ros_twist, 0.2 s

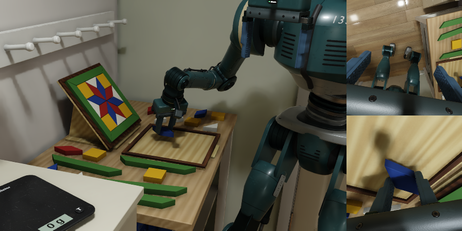R 201 -444 53, -11 -33 -94, 94 -33 1, 37. L 415 38 415, 0 0 -100, 0 -100 0, 110. Base. Camera 1130 409 567, -71 -62 -35, -67 74 4

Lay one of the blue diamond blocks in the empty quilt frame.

right_twist: {linear: {x: -0.003, y: 0.001, z: -0.025}, angular: {x: 0.06, y: 0.02, z: 0.00}}
right_gripper: {position: 0.034}
left_twist: {linear: {x: 0.000, y: 0.000, z: 0.000}, angular: {x: 0.00, y: 0.00, z: 0.00}}
left_gripper: {position: 0.110}
cmd_vel: {linear: {x: 0.000, y: 0.000}, angular: {z: 0.00}}
